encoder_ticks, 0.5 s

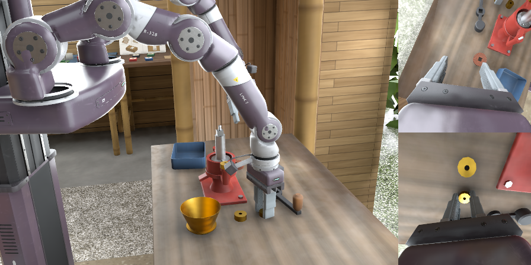R joints -13 72 25 52 1 30 -17, 524 -79 17, 0 1 -100, -48 87 1, 26. L joints 29 45 41 64 52 47 41, 498 285 144, 23 -52 -82, -92 -39 -1, 76. Torso joints 838. Base. Camera 453 -956 552, -9 93 -35, 100 8 -5
1900,2866,2337,2637,2059,2395,1858,26,2377,2565,2519,2771,2639,2577,2519,76,838,0,0,2048

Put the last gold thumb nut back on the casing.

1899,2833,2346,2660,2056,2395,1838,13,2377,2565,2519,2771,2639,2577,2519,76,838,0,0,2048
